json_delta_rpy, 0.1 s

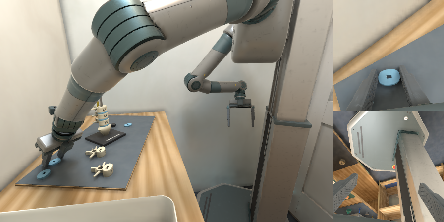R 45 -220 767, -10 52 -85, -99 0 12, 128. L 725 516 827, 64 -7 -77, -11 -99 0, 46. Base. Camera 111 863 1192, 36 -88 -31, -93 -37 -2

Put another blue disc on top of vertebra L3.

{"left": {"position": {"x": -1.0, "y": -5.2, "z": 13.8}, "rotation": {"roll": 0.0, "pitch": 0.0, "yaw": -0.3}, "grip": 0.28}}
